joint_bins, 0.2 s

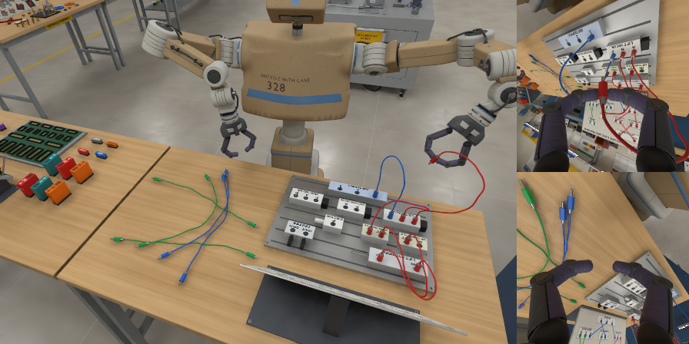R joints 125 29 -122 130 -49 10 65, 313 -157 135, 3 21 -98, -55 82 16, 26, tips 0 -22 130, 0 21 131. L joints 140 66 -130 78 -78 45 -10, 409 438 254, 21 -51 -83, 47 80 -37, 7, tips 0 13 129, 0 -11 130. Torso joints 473. Base. Camera 1178 94 871, -72 -16 -68, -18 98 -4

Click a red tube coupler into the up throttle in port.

124 133 117 141 115 116 145 52 128 128 128 128 128 128 99 106 111 83 148 149 84 0 128 128 128 128 128 128 128 128 128 128
